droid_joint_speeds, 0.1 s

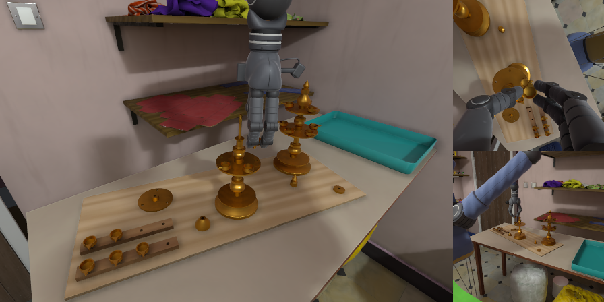R joints 142 34 -127 122 -64 32 20, 628 -174 261, 1 1 -100, -88 47 0, 18, tips 0 -21 177, 15 19 179, -15 19 178. Torso joints 571. Camera 282 136 478, 73 -48 -49, -55 -84 2

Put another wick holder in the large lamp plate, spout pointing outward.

[-0.22, 0.20, 0.09, -0.18, -0.27, -0.14, -0.60, 0.98, 0.000, 0.000, 0.000, 0.000, 0.000, 0.000, 0.000, 0.000, 0.000, 0.001]
